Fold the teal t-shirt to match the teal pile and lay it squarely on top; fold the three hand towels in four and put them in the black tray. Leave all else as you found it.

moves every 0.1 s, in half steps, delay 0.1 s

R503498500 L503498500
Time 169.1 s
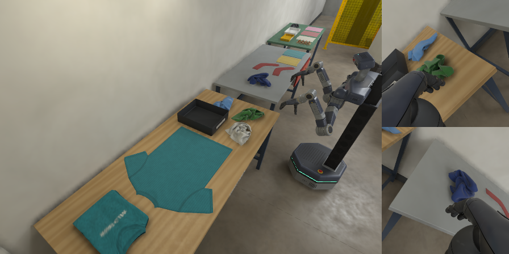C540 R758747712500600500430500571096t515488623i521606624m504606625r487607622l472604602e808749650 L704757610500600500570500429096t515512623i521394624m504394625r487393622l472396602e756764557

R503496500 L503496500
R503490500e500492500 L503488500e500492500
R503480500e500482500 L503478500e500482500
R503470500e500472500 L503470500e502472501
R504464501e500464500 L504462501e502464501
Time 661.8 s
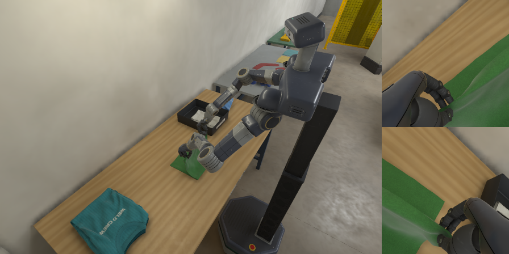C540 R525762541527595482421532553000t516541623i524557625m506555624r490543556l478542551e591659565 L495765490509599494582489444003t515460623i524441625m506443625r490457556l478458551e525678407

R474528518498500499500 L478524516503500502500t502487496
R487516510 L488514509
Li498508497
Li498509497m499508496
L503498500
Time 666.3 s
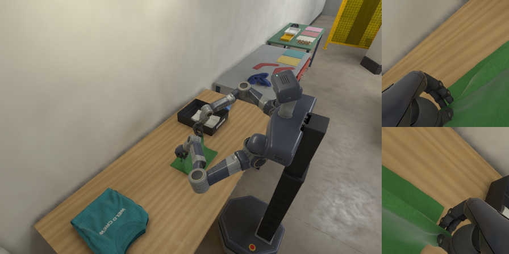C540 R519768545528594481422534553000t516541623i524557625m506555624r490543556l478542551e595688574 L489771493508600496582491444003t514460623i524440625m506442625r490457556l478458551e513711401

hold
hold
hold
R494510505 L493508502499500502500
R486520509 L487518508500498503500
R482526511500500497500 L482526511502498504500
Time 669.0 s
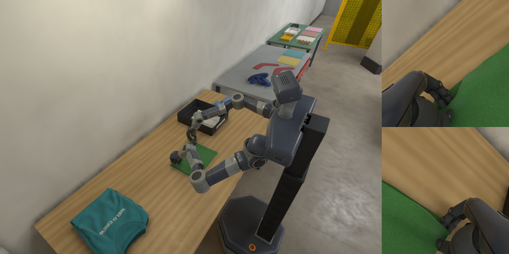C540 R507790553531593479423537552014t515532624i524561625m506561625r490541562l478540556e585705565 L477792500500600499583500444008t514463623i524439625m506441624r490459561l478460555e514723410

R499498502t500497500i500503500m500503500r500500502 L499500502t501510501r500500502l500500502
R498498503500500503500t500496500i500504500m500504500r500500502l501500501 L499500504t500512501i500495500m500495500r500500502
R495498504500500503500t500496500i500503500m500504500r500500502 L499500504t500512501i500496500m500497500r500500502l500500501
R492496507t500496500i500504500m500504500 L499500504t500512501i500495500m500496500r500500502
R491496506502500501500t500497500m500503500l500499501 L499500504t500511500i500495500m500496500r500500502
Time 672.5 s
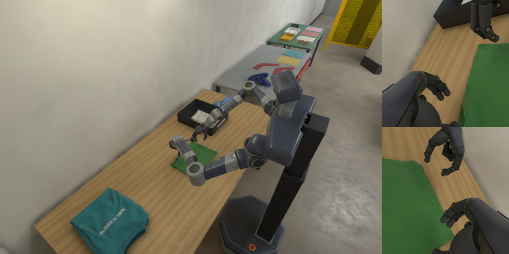C540 R520773539500600501401500484046t515516624i524578625m506578626r490540566l479539560e607690582 L479774511500600499522499402046t515484624i524423625m506422625r490460567l479461559e510714414

R525502454500464500500t500499500 L517500518500536500500t500501500e499514532
R520504447500464500500 L518502516501538498500e499512534
R516506442500464500500i500501500m500501500 L518502516501536498500
R512506441500464500500 L518504516500534500500
R509506439498466499500 L521504516500534500500
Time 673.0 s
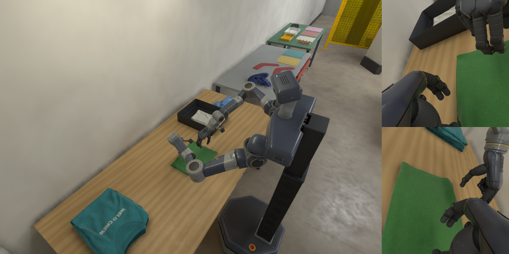C540 R526774527500600501411500454047t515515624i524578625m506578626r490540566l479539560e606693581 L483775516500600499490499400048t515485624i524422625m506422625r490460567l479461559e510717421

R507508438498468499500 L522504514500532500500
R506508439500470500500t500499500 L520506513499530502500t500501500i500499500m500499500
R503508442500472500500e468522479 L519506514500530500500
R501508446499472502500 L519506514500528500500e501498541
R501508448500476500500 L519504512500524500500e502494534
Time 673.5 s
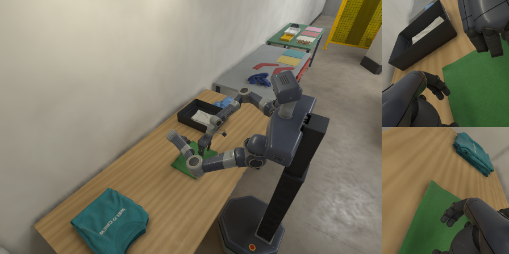C540 R527776510500600500430501429049t515515624i524579625m507579626r490540566l479539560e599700577 L488777520500600499460499408049t515485624i524422625m506421625r490460567l479461559e510719431

R501506456500480500500 L516504509500520500500
R502504474500488500500 L511504506500512500500
R502500491
R503498500
hold
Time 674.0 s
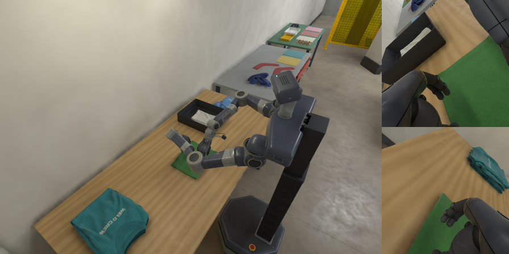C540 R527778499500600500444501417049t515515624i524579625m507579626r490540566l479539560e593704572 L491778523500600499444500417049t515485624i524421625m506421625r490460567l479461559e511718437

R503502500t500498500i500502500m500502500 L501500498t500502500i500498500m500499500
R503514500 L501512498
R501526498499500502500t500497500i500503500m500502500 L500526500t500502500i500497500m500498500
R501532498 L500532503m500498500
R502534501t500498500i500502500m500502500 L500532503t500502500i500498500m500497500
R503534500 L500532500
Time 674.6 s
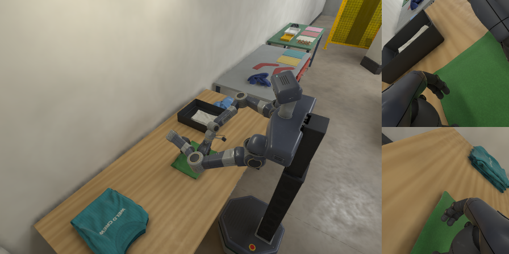C540 R527782499500600500444500417054t515512624i524581625m507581626r490540566l479539560e594708572 L491782523500600499444500417053t515487624i524419625m506419625r490460567l479461559e512721438

R501532498t500498500i500502500m500503500 L500532500t500503500i500498500m500497500
R501532498i500502500e499522492 L499532502502500501500
R501530498e499520492 L500530500m500499500
R503518500e499514494 L502516501
R503506500e500502500 L503506500500500500500
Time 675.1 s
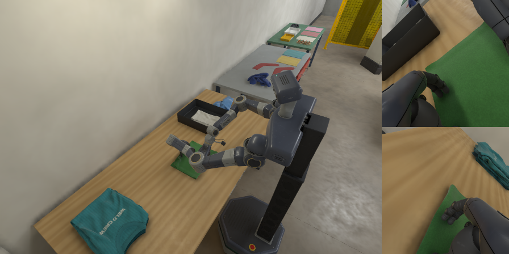C540 R526792499500600500444500417059t515510624i524584625m507584626r490540566l479539560e594714570 L490792523500600500444500417060t515491624i524416625m506416625r490460567l479461559e514724442

L501506498
Rt501499500
Rt501501500i500499500 Lt501499500i500501500
Rt501507500i500497500m500497500r500500499l500500499 Lt501492500i499504500m500503500r500500499
Rt501513499i500494500m500494499r500500497l501500497 Lt501486499i499507500m500506499r500500497l500500497
Rt501516499i499492500m500492499 Lt501482499i499509500m500508499
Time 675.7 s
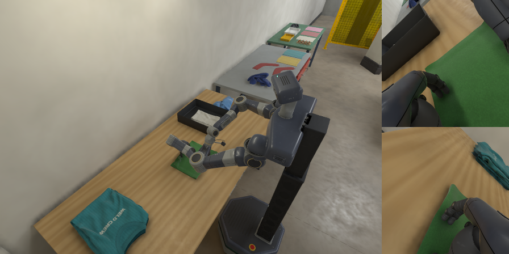C540 R526793499499600500444499417058t515510624i524583625m507583625r490540566l479539560e593714570 L490792524500600500444500417058t515491624i524418625m506417625r490460566l479461559e514725442

Rt501516498i499491499m500492499r500500497l501501497 Lt501483498i500510499m500509499r500500497
Ri500492499m500493499r500500497 Li500508499m500507499r500500497l501500498
Rt501505500m500495500r500500497l500500498 Lt500495499m500504500l500500498
R504504501500500500500t500500501i500497500r500500497l500500498 Lt500501501i500501501m500501501r500500499l500500499
Rl500500498 Lt499507502i500497501m500498502r500500502l500500502
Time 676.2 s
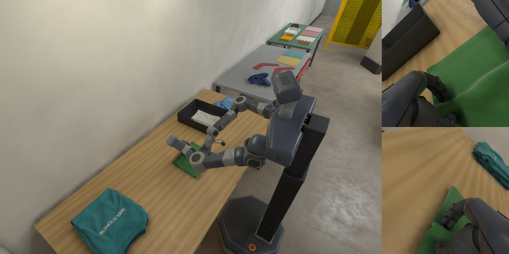C540 R526793499499600500444499417030t516528623i523573624m507573624r490540561l479540555e593714570 L490792524500600500444500417029t516472622i523428624m506427623r490460562l479460555e514725442

Rt500498501r500501498l500501499 Lt499511502i500495501m500496502r500499504l500500502
Rm500499501r500502500 Lt499511501i500494500
Rt500497501i500499501r500501501l500500501 Lt500510501m500496501r500500502l500500502
Rr500500502l500500502 Lt500509500i500496500m500496500r500500501
Rr500499503l500500503 Li501496501m500496501l500500502
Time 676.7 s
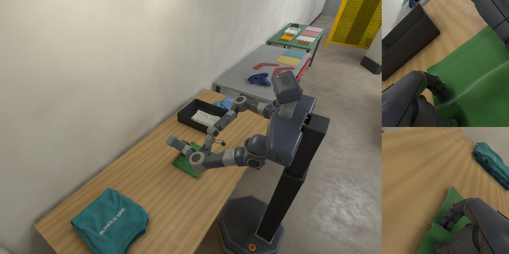C540 R526793499499600499444499417029t515527624i523572625m506572625r490542559l479540554e593714570 L490792524500600500444501417041t515481624i523425625m506425625r490460565l478460557e514725442

Ri501499500m500499500l500500502 Lt500501500i500500501m500500501
Rt500496500i501500500m500500501r500500502 Lt501492500i500502500m500502500
Rt500494500i500502500m500502500r500500502l501499502 Lt501484498i499506499m500506499r500500497l501500498
Rt500493501i500503500m500503500l501499503 Lt502477495i499510498m500510497
Rt500494501i500503500r500500502 Lt501483496m500509498r500500497l501500497
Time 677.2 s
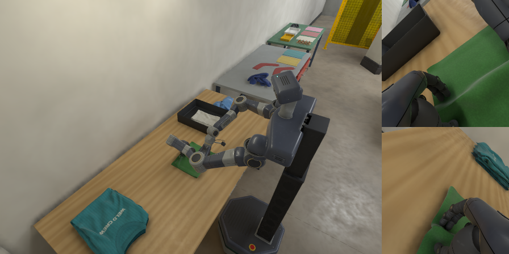C540 R526793499499600499444499417031t515525623i524571625m506572625r490541563l478540557e593714570 L490792524500600500444501417037t515478624i523425625m506426625r490460565l479460559e514725442

Rt500494501i500503500m500503501r500500502 Lt500494499i500504500m500504500r500500497
Rt500498500i500501500m500501500 Lt500501501l500500498
Rt501504500i500498500m500498500 Lt500504502i500500501m500499501r499500500l501500500
Rt501509499i500495500m500496500r500500497l500500498 Lt499509503i501497501m500497502r500500502l500500502
R503504500t501514497i500493499m500494499 Lt499513503i501496501m500495502r500500504l500501504
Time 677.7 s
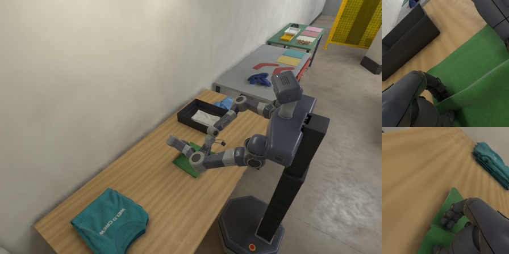C540 R526793499499600499444499417035t515523624i523573625m506573625r490541566l479539559e593714570 L490792524500600500444501417017t516465622i523432624m506433623r490460561l479460555e514725442

Rt501511498l501500497 Lt499512502r500499503
Rt501504500r500500497 Lt499510501i500496501m500495501r500500502l500500502
Rt500499501i500499500m500499500l501501498 Lt500509501i500496501m500496501r500500501
Rt500497501m500500501r499500497l500500498 Lr500500501
Ri500500501l500500498 Lt500502501i500499500
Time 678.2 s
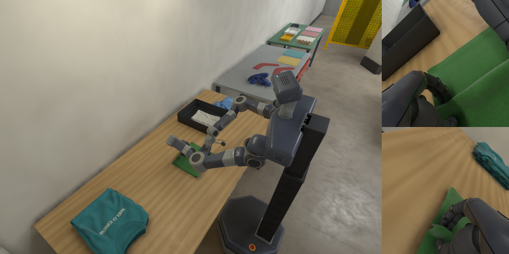C540 R526793499499600499444499417019t515533623i524567624m506568624r491541561l479539556e593714570 L490792524500600500444501417033t515477624i523429625m506429625r490460565l479461559e514725442

Rt500496501r499500500l501500500 Lt501492499i500503499m500502500l500500499
Rt500494502i500501501m500501501r500500502l500500502 Lt501484497i500507499m500506499r500500497l500500497
Rt500493502i500502501m500502501r500501505l500500505 Lt502478495i499510498m500509498l501500497
Rt500497501i500501500m500501501r500500506 Lt502482495i499509498m500508498r500500497
Rt500497500i500499500m500499500r500500502l500500502 Lt501488496i499508498m500507498r500500497l501499498
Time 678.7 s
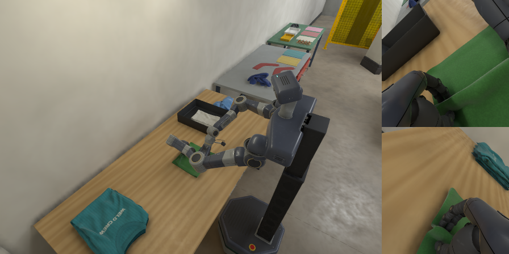C540 R526792499499600499444499417023t515529624i523567625m506568625r490540562l479539557e593714570 L490792524500600500444500417016t515465622i523435624m506434624r490460564l479461557e514725442

Rt500500501i500497500m500496500r500500502l500500501 Ll500500498
Rt501506499i500497499m500497499r500499500 Lt501491497i499507499m499506499r500500497l500500498
Rt501514496i499493498m500494498r500500498l501500498 Lr500500497l500500498
Rt502520493i499491497m499492497r500500497 Lm500505499l500499498
Rr500500497l501500497 Lt501490497i500507498m500506498r499499498l500499498
Rt502512496i499494499r500500497l501500497 Lt501488496i500508498m500507498r499499498
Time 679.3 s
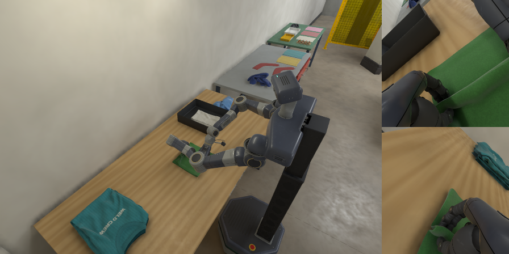C540 R526793499499600500444499417009t515538622i523562624m506562623r490540564l479539558e593714570 L490792524501600500444501417008t516462622i523439624m506438624r491460559l479460553e514725442

Rt502512496m500495498r500500497 Lt501487496i499508498l500499499
Ri499493498m500494498r500500497l500500498 Li499508498m500507498r500499499l500499499
Rt502513495r500501497l500500498 Lt501486495i499509497m500508497
Ri500492498m500493498l500501498 Lr500499499
Rr500501498l500501498 Lr500499499
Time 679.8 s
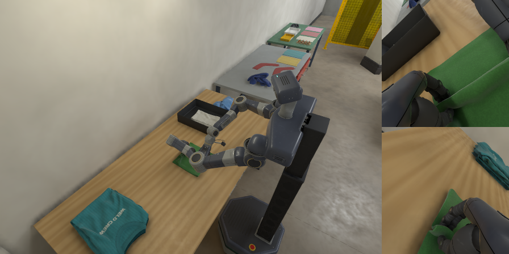C540 R526793499499600499444499417007t515539622i523561624m506561623r490540559l479539553e593714570 L490792524500600500444501417007t516461622i524440625m507439624r490458557l478458551e514725442

Rt502514495 Lm499508497r500499499
Rr500501498l500501499
Rm500493498l500501499
Rt502515495i499492498r499501499
Rr499502499
Ri498491497m499492497
Rt502516494
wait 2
R503502500 L501502496
R503498500 L501498496
R503494500 L500496497
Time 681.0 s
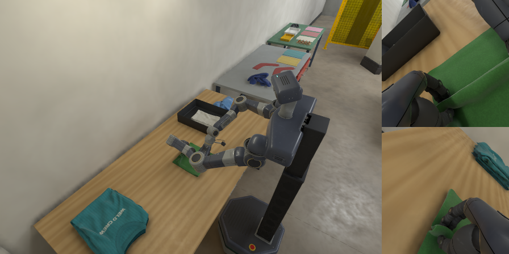C540 R526792499499600499444499417006t515540623i523560625m506561624r490543556l478541551e593714570 L490792524500600500444501417007t516461622i524440625m506439624r490457556l478458551e514725442

R503492500 L500492497i498509497
R503486500 L502486497
R503480500 L504480498
R503470500 L503470500e493482500
R503462500 L503460500m500508497e491476496
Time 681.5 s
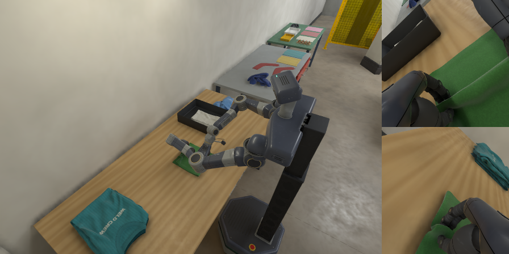C540 R526790499499600500444499417005t515540623i523560625m506561624r490543556l478541551e594712571 L490790523500600500444500417006t516461622i523440625m506439624r490457556l478458551e513724441

R503456500 L503454500
R503456500 L503454500t501485494i499510497
R501470498 L503470500
R503490500
hold
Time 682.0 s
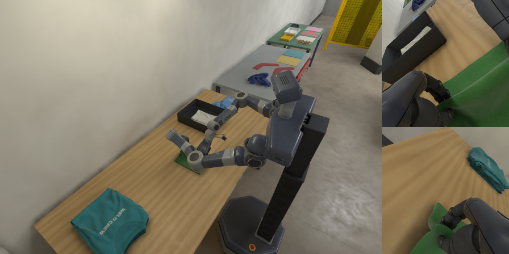C540 R526780499499600500444499417005t515540623i523560625m506561624r490543556l478541551e594706573 L490779524500600500444500417006t516461622i523440625m507440624r490457556l478458551e511719438

Lm499508497
hold
hold
Lt501484494
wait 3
R503480500e497486500 L503480500
R503460500e499472504 L503460500
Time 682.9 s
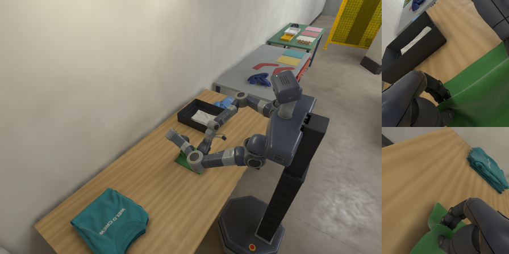C540 R526780499499600500444499417005t515540623i523560625m506561624r490543556l478541551e594706573 L490779524500600500444500417006t516461623i523440625m506440624r490457556l478458551e511719438

R503448500 L503446500
R504442498 L503442500
R504438498 L503438500e492468501
R503436500 L503434500e492464501
R501432498 L503432500e492464504
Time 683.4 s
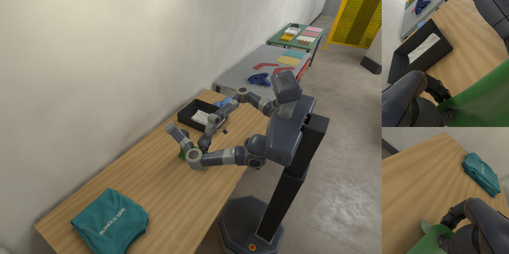C540 R527766499499600500444499417005t515540623i523560625m506561625r490543556l478541551e595698574 L490766524500600500444500417006t516461623i523440625m506440624r490457556l478458551e509712437

R501430498 L504430501
R504430498501500498500e501462498 L504428501
R504430501e503464500 L503428500
R503430500e502466497 L503430500
R503434500e502470497 L504434501
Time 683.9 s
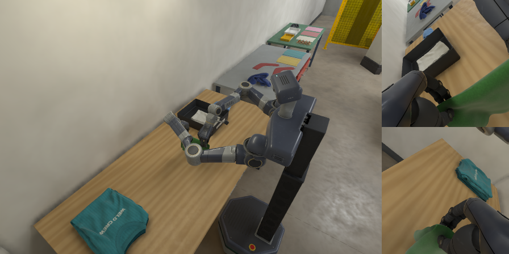C540 R527744499500600500444500417005t515540623i523560625m506561625r490543556l478541551e596687575 L490744524500600500444500417006t516461623i523440625m506440624r490457556l478458551e507703436

R504438498e502474497 L503438502
R503440500e502476497 L502440501499500502500
R503448500e501480496 L503450500
R503456500e501482496 L503456500
R503474500 L503474500
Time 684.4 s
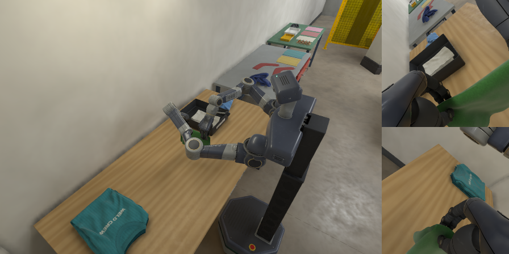C540 R527729499500600500444500417005t515540623i523560625m506561625r490543556l478541551e597679574 L490729524500600499444499417006t516461623i523440625m506440624r490457556l478458551e507694438

L503492500
hold
R501500498
hold
hold
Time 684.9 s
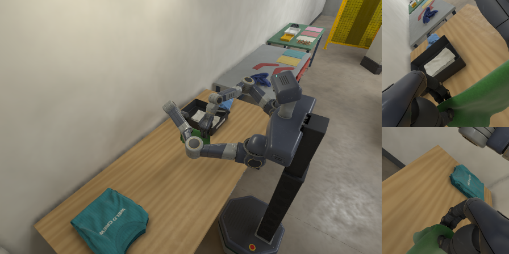C540 R527727499500600500444500417005t515540623i523560625m506561625r490543556l478541551e597678573 L490727524500600499444499417006t516461623i523440625m506440624r490457556l478458551e507692438

hold
B501498500
B504491500
B509482500
B513473500
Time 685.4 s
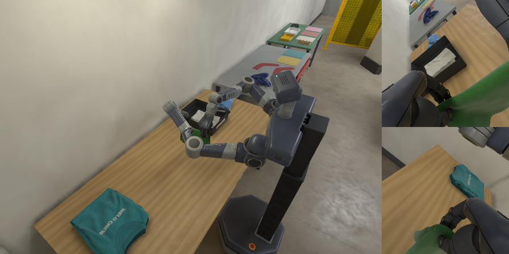C540 R527727500500600501444500417005t515540623i523560625m506561625r490543556l478541551e597678575 L490727525500600500444500417006t516461623i523440625m506440624r490457556l478458551e508692440

B516465500
B520458500
B523452500
Rm500491496 B525447500
Ri499490497 B526444500
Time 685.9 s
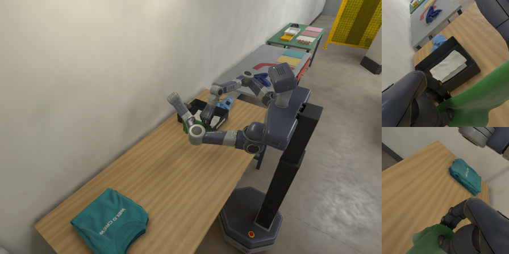C540 R530727523500600500444500417005t515540623i523560625m506561625r490543556l478541551e601678598 L494727548500600499444499417006t516461623i523440625m506440624r490457556l478458551e511692463

B528442500
B529440500
B528440500
B527441500
B526444500
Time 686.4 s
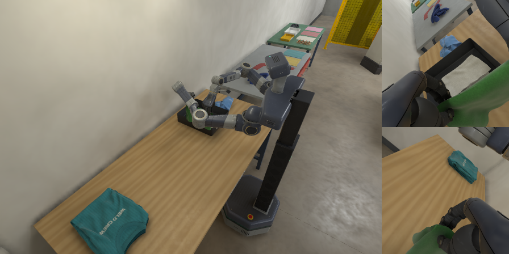C540 R536727563500600500444500417005t515540623i524560625m507560624r490543556l478541551e606678633 L500727588500600499444499417006t516461623i523440625m506440624r490457556l478458551e516692498

B525449500
B522454500
B519460500
B515468500
B512476500
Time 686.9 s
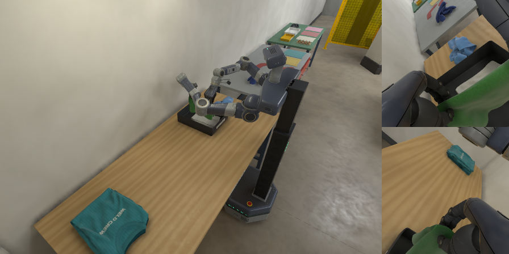C540 R541727592500600500444500417005t515540623i524560625m507560624r490543556l478541551e611678663 L504727616500600499444499417006t516461623i523440625m506440624r490457556l478458551e521692528

B508484500
B503493500
hold
hold
hold
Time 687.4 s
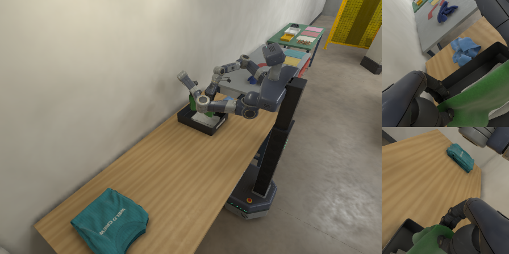C540 R542727597500600500444500417005t515540623i524560625m507560624r490543556l478541551e612678671 L505727622500600499444499417006t516461623i523440625m506440624r490457556l478458551e522692536

hold
hold
hold
hold
hold
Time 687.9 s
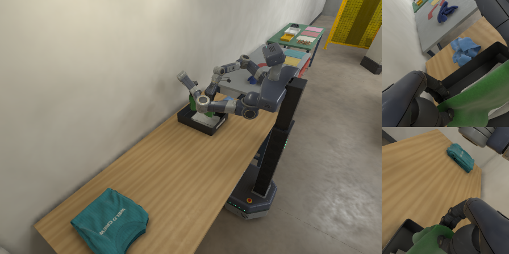C540 R542727597500600500444500417005t515540623i524560625m507560624r490543556l478541551e612678671 L505727622500600499444499417006t516461623i523440625m506440624r490457556l478458551e522692536

hold
hold
hold
hold
hold
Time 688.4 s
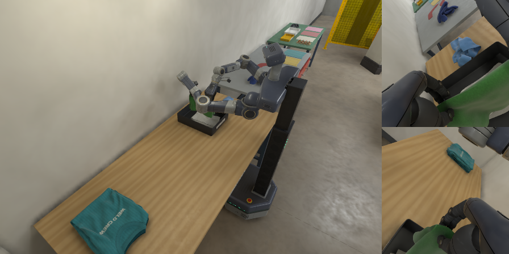C540 R542727597500600500444500417005t515540623i524560625m507560624r490543556l478541551e612678671 L505727622500600499444499417006t516461623i523440625m506440624r490457556l478458551e522692536

hold
hold
hold
hold
hold
